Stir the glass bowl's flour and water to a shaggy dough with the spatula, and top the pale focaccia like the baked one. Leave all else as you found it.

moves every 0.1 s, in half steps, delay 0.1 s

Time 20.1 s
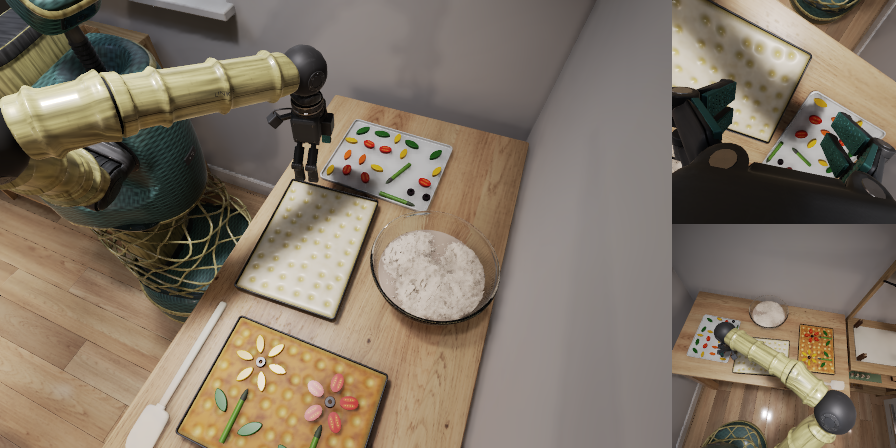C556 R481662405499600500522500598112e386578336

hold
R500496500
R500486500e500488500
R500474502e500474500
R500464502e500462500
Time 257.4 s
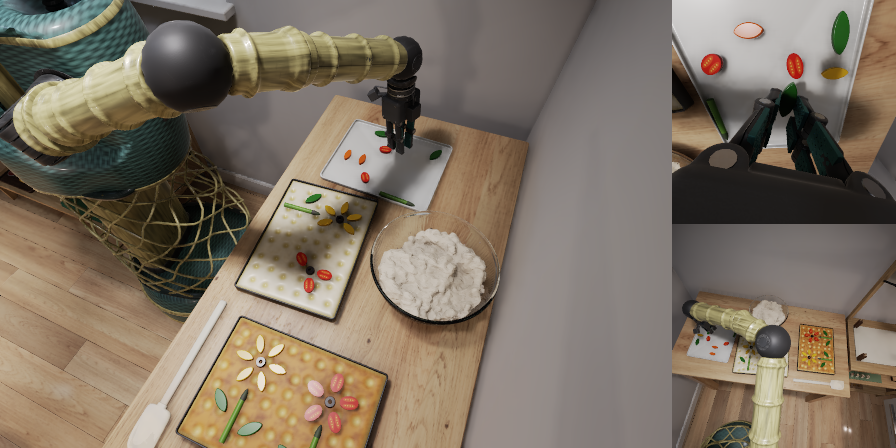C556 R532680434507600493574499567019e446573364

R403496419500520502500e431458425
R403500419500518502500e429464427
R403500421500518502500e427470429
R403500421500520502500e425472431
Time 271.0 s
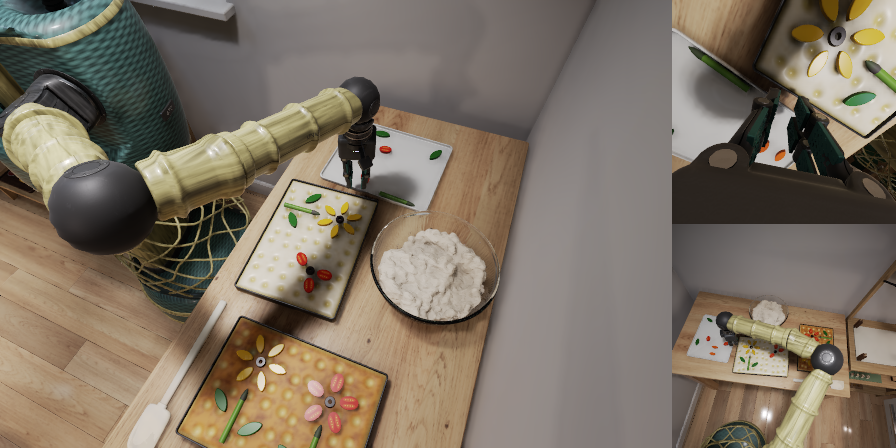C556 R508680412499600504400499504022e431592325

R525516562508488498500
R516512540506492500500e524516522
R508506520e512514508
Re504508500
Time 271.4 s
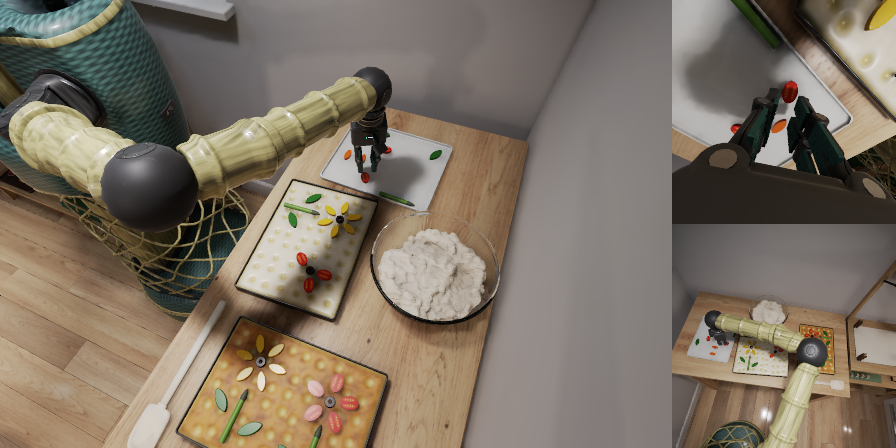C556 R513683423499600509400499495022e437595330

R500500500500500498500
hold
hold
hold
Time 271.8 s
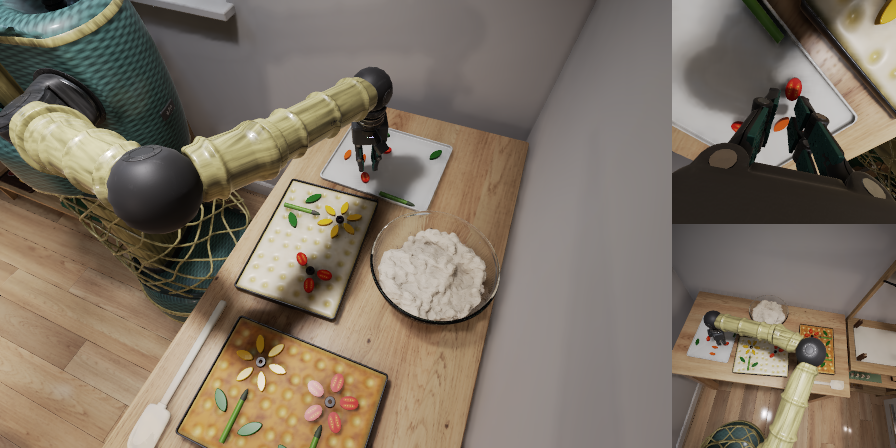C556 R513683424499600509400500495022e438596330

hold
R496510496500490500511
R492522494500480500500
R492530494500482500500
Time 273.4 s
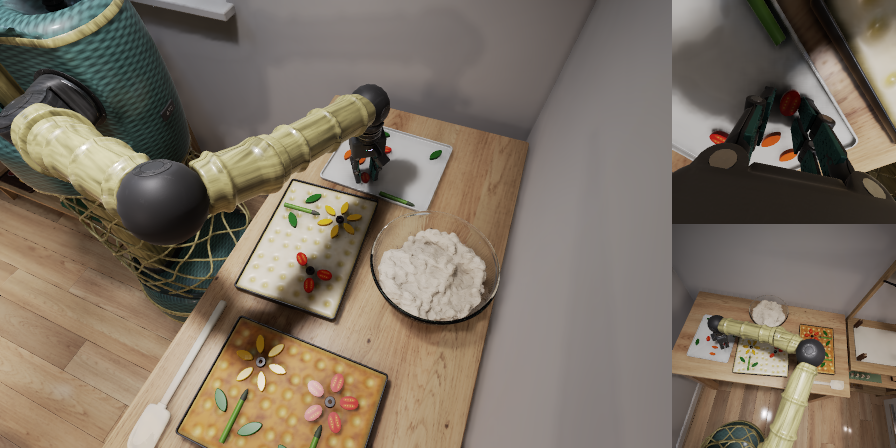C556 R512693423498600509402500482029e438601329

R500500500
R500490500
R500474500
R496454492500504500500
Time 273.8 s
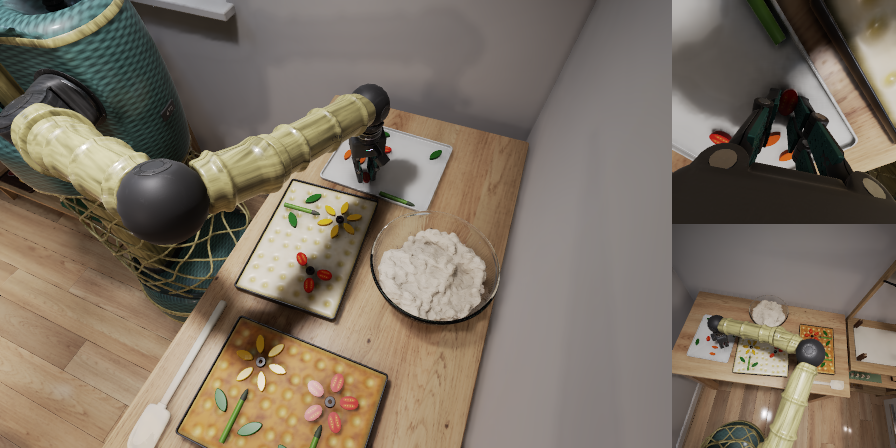C556 R512691423498600509402500482021e438599329

R488440474500510500500e472476476
R477446446500520500500e454478456
R467468416500530500500e433482437
R459484398500536500500e421490427
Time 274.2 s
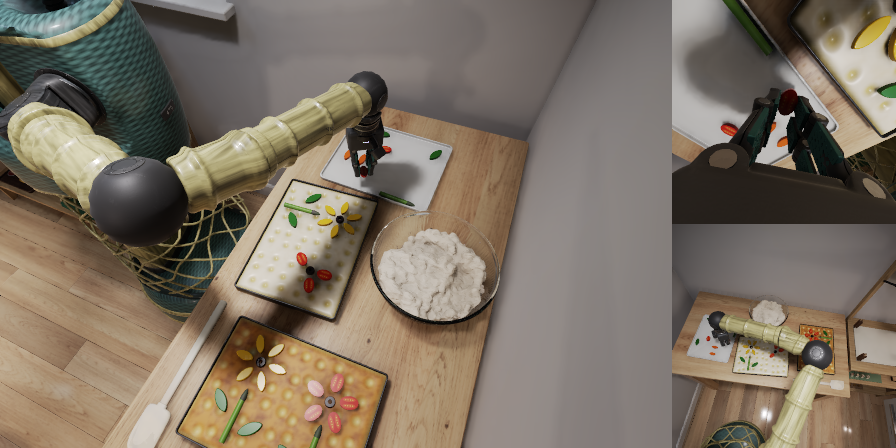C556 R508680414500600509400500494021e428594320

R457492394500540500500e417496427
R457496394500540502500e415500431
R457500394500540502500e415504435
R457502394500540502500e413508439
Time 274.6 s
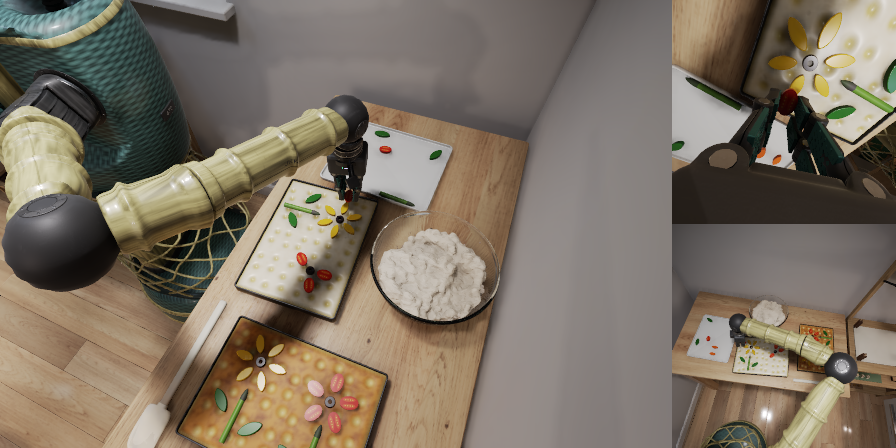C556 R499679391502600509403500523021e409594304

R459504394498540500500e413512443
R459508398498536500500e417516451
R463510410500532502500e426516459
R471510428500528502500e442518469
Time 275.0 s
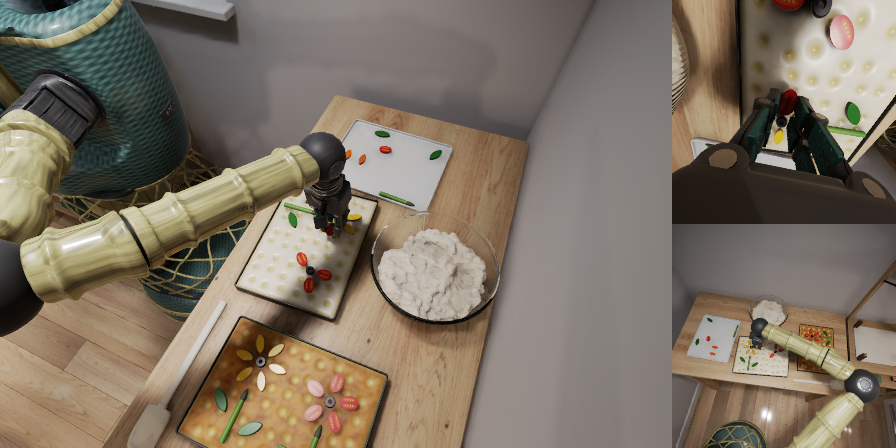C556 R491680370505600508412500547021e394597295

R481506448498520500500
R490504472498512500500
R496502490
hold
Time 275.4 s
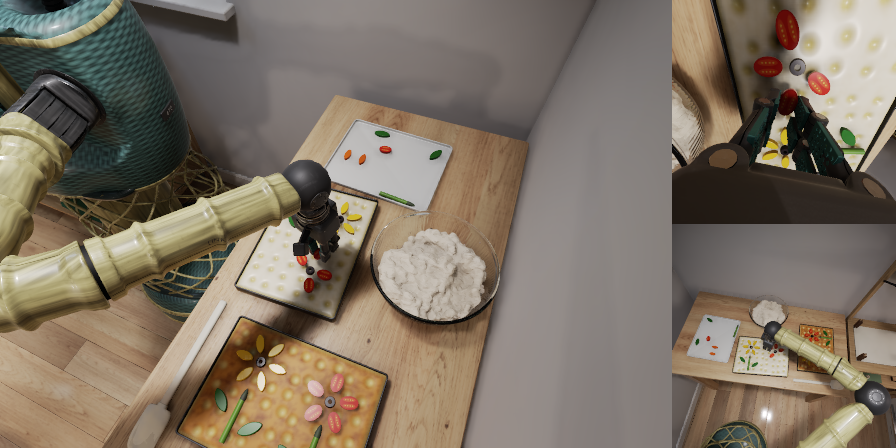C556 R486682358506600508421500561021e384600289

hold
hold
hold
hold
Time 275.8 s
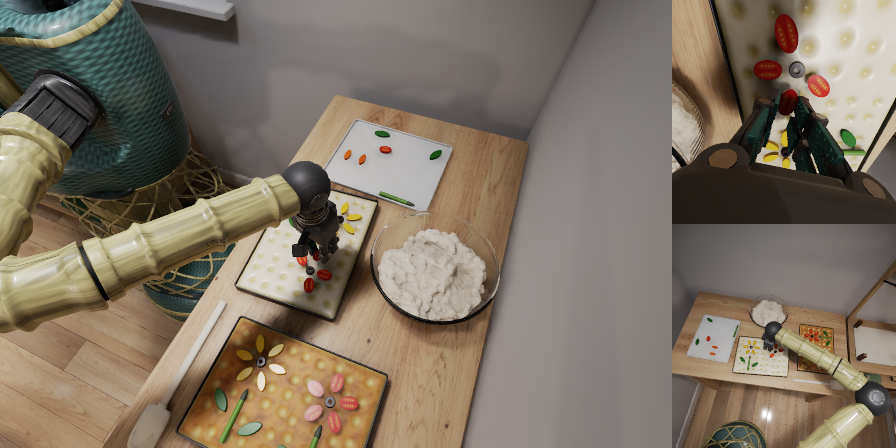C556 R486682358506600507421500561021e384600289

R500498502
hold
hold
hold
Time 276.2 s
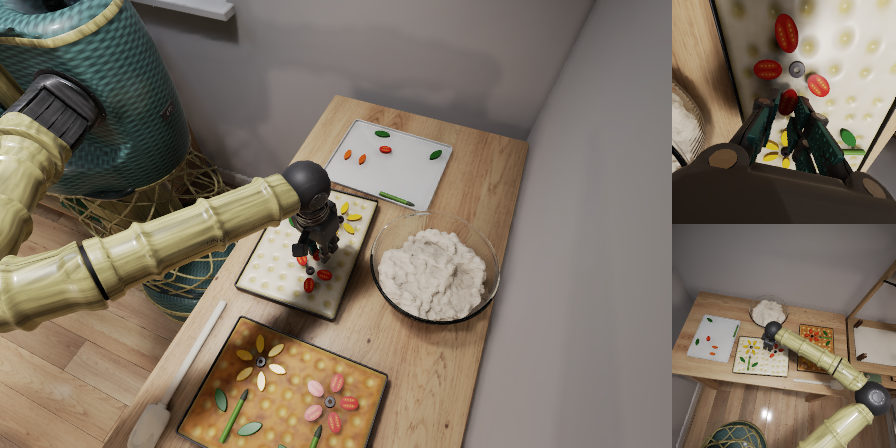C556 R486682358506600507421500561021e384599289

hold
hold
R498510502
R498522500
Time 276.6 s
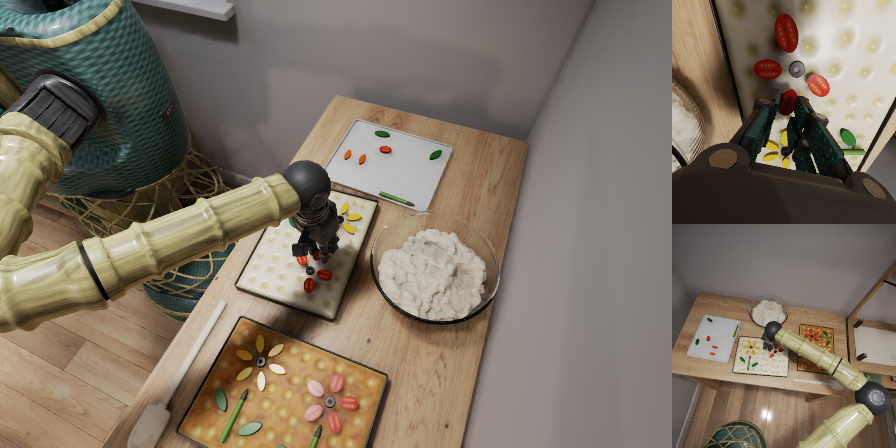C556 R486682358506600507421500561021e384600289

R498528500
R498524500
R498514500
hold
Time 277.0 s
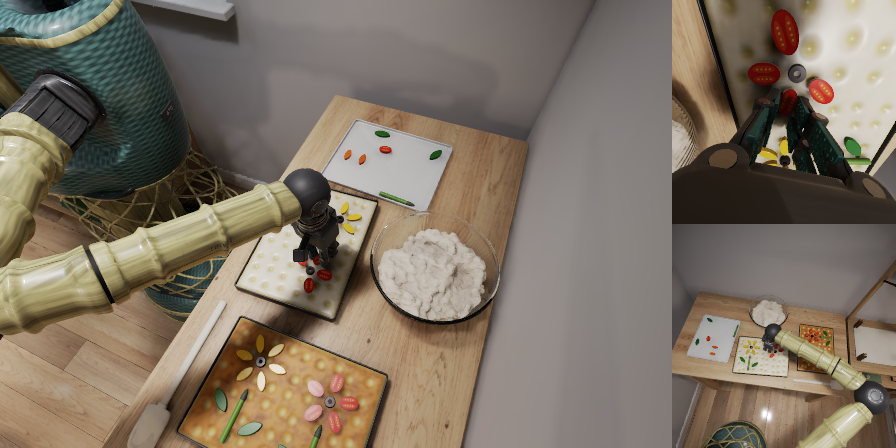C556 R485687358505600507421500561021e385601289

hold
hold
hold
hold
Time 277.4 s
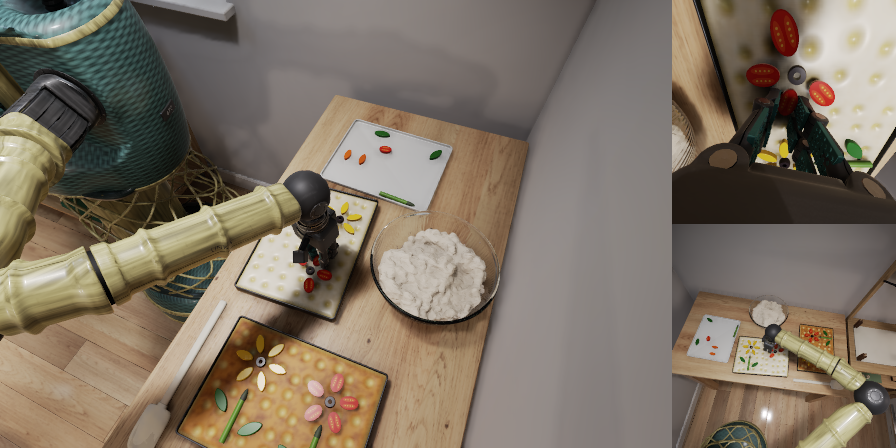C556 R485687358506600507421500561021e385601289

R500498502500500500506
hold
hold
hold
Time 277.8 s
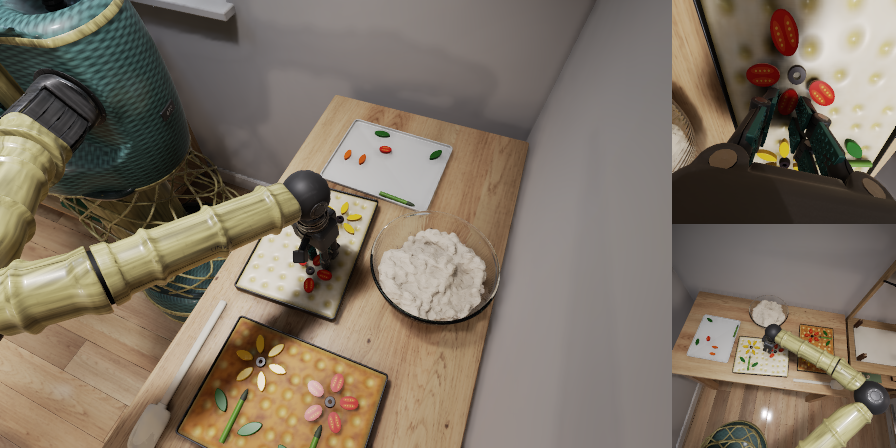C556 R485687358506600507421500561027e385601289

R500498502
R500482502
R502462506e498492502
R516458534498510502500e528480518
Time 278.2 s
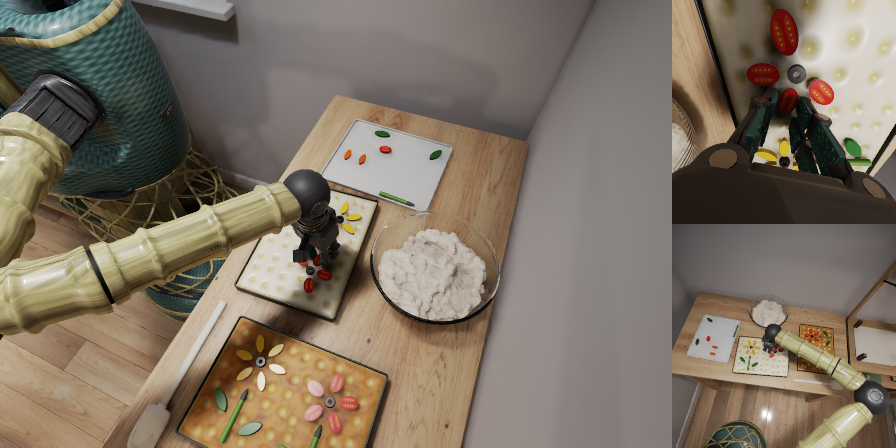C556 R486685358506600507421500561027e384600289

R531468568496522504500e562464537
R547480595496532504500e589454557
R551488609496536504500e603456571
R551494611496536506500e605462579
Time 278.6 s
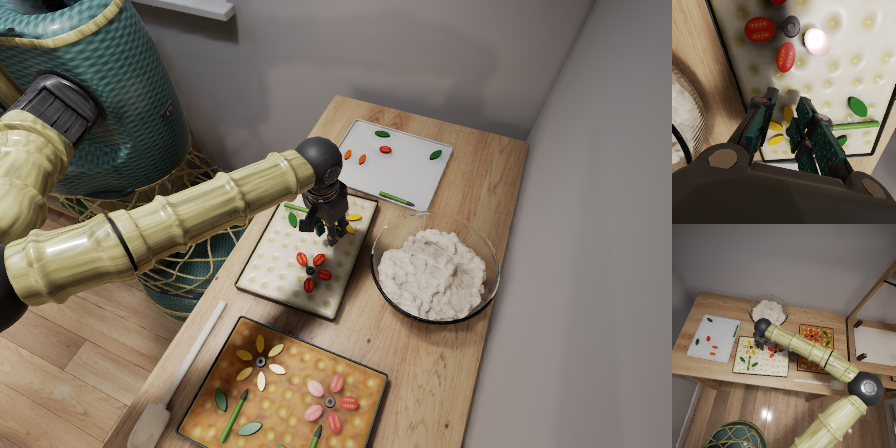C556 R492679371504600505431500572027e396593297

R551498611496536506500e603468585
R551498613498536504500e597472589
R551496613498536504500e589476591
R551498611498538506500e587482597
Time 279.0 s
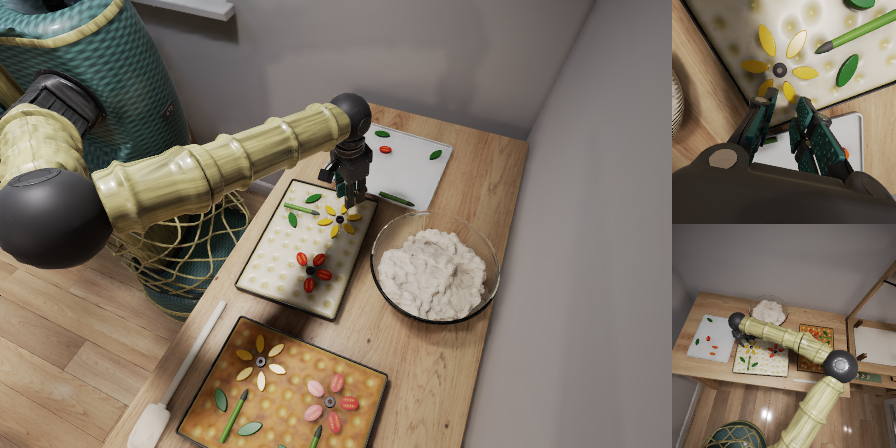C556 R503678395500600501454500589027e419586316

R551502611498538506500e581488599
R551504611500536504500e575494599
R551504611500536504500e571500601
R547504603500534506500e563506595
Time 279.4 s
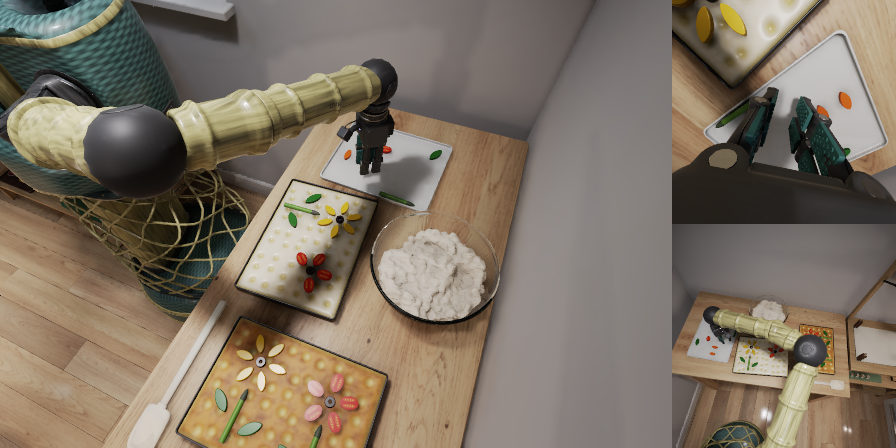C556 R514678420495600499481500598027e437583338

R543506594500530504500e553510587
R533506570500524502500e537510566
R520504546500516502500
R510502522
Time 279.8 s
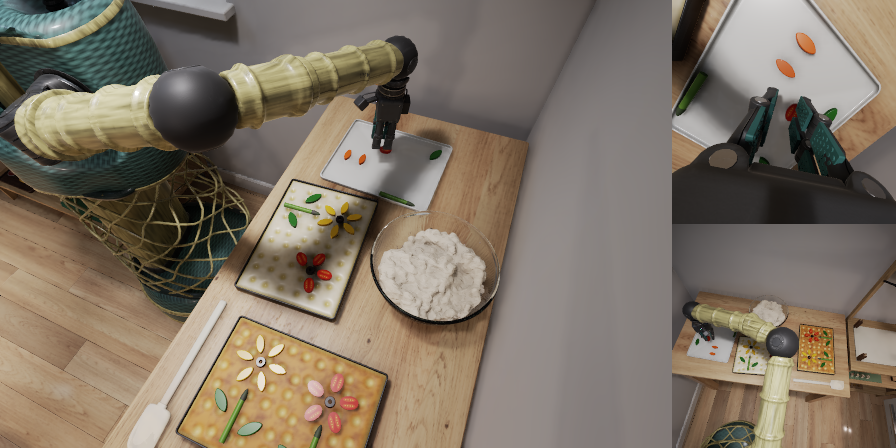C556 R524680442491600500505501600027e450585360

R504500506
hold
hold
hold
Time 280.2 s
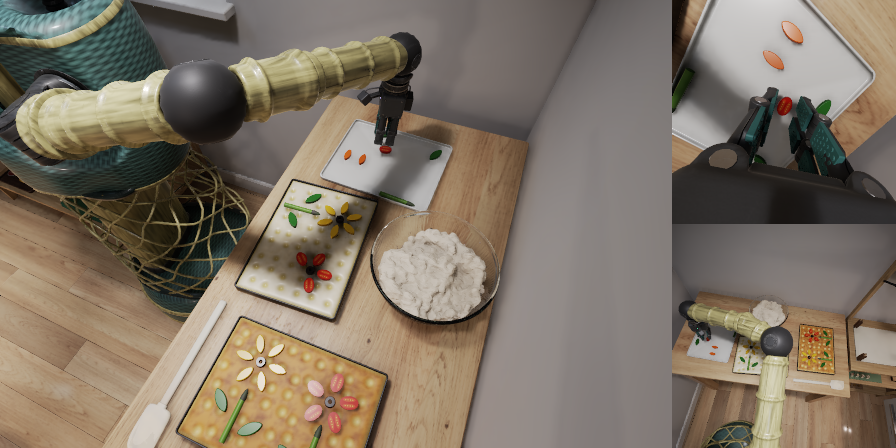C556 R525680443491600500507500600027e451585361

hold
hold
R498500498
hold
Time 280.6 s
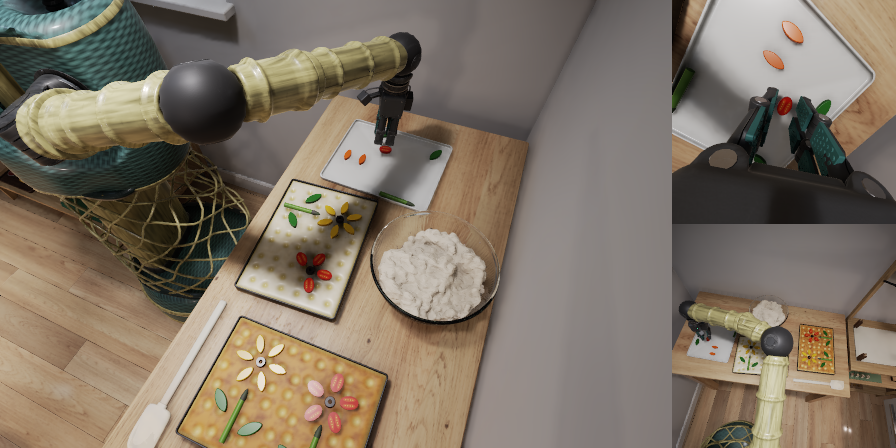C556 R525680443491600500507500600027e451585361

hold
hold
hold
hold
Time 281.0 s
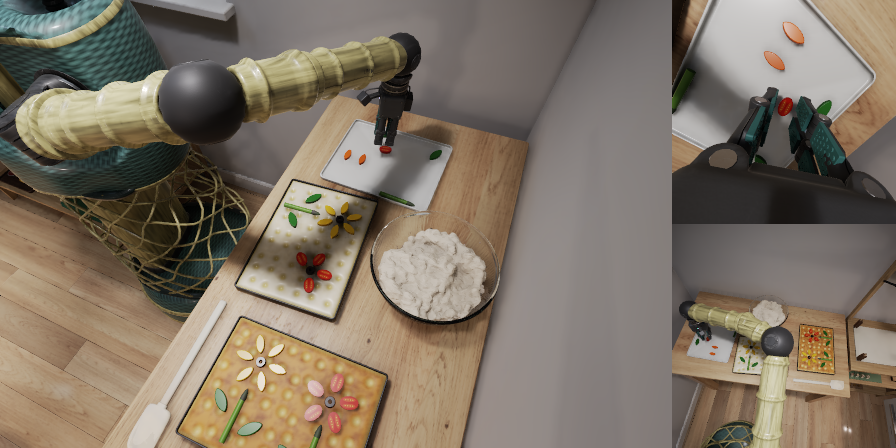C556 R525680443491600500507500600027e451585360

hold
R496518504500512500506
R494536508500522500500
R494542510500520500500e508514504
